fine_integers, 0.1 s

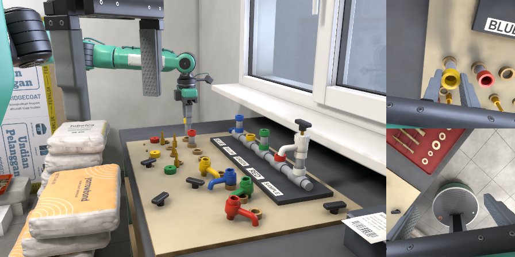R 557 -38 344, 0 0 -100, 0 -100 0, 110. L 252 749 92, 0 -1 -100, 65 -76 1, 29. Base. Camera 760 -305 403, -40 87 -28, 91 41 -2
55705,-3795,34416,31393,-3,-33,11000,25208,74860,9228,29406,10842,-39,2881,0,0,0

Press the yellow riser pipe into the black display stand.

55691,-3844,34418,31391,-4,-47,11000,29351,74270,12707,29416,10828,-84,31,1,-7,-1
